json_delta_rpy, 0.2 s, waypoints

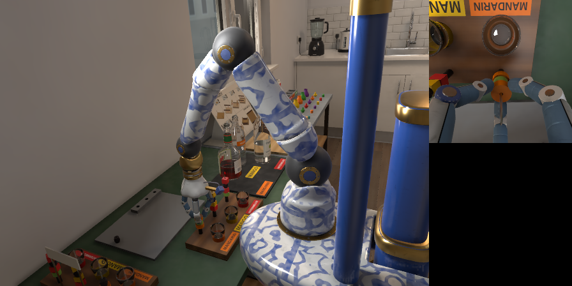R 402 21 95, 0 0 -100, 50 87 0, 23, tips 0 -18 146, 17 10 147, -18 10 146. Base. Camera -103 709 707, 48 -79 -39, -87 -48 -9

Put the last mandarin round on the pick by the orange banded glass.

{"arm": {"position": {"x": 0.1, "y": 0.1, "z": -0.2}, "grip": 0.20, "thumb": {"thumb_x": 0.0, "thumb_y": -3.0, "thumb_z": 0.2}, "index": {"index_x": 2.6, "index_y": 1.4, "index_z": 0.2}, "middle": {"middle_x": -2.5, "middle_y": 1.2, "middle_z": 0.2}}, "base": {"forward": 0.2, "left": 0.1, "turn_left": 0.0}}
